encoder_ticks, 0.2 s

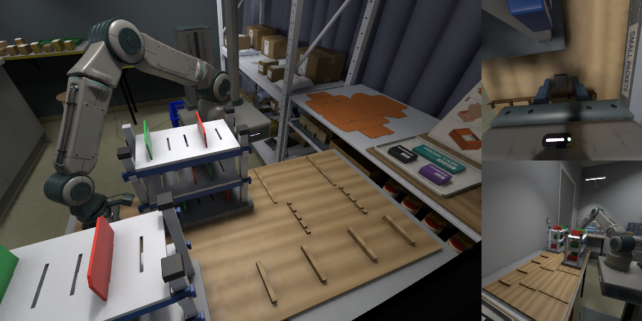R joints 62 53 15 86 -6 49 -130, 423 -427 857, 2 17 -98, 99 -14 0, 42. Torso joints 557. Base. Camera 881 -273 1420, -70 33 -63, 44 90 -1
2754,2651,2216,3025,1979,2608,570,42,557,0,0,2048

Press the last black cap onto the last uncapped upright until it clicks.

2753,2661,2215,3024,1977,2599,570,42,558,0,0,2048
